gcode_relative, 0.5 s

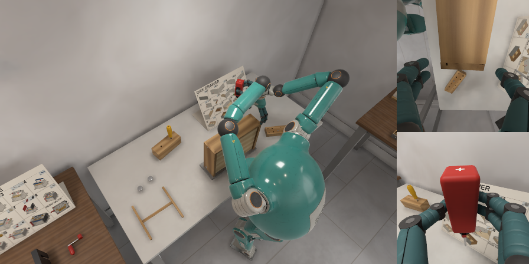R 470 -378 333, 94 26 -24, 27 -96 0, 35, tips 0 -27 145, 12 25 146, -12 25 146. L 292 -255 325, 0 0 -100, 96 -28 0, 108, tips 0 63 145, 12 -62 147, -12 -62 147. Base. Camera -37 658 1403, 38 -47 -80, -79 -61 -2

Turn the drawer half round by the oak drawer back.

T1 G91 G1 X0.0 Y0.0 Z0.0 A0.0 B0.0 C0.0 S20.3
T2 G91 G1 X0.0 Y0.0 Z0.0 A0.0 B0.0 C0.0 S108.1
M100 (base) -70.2 -24.9 0.2
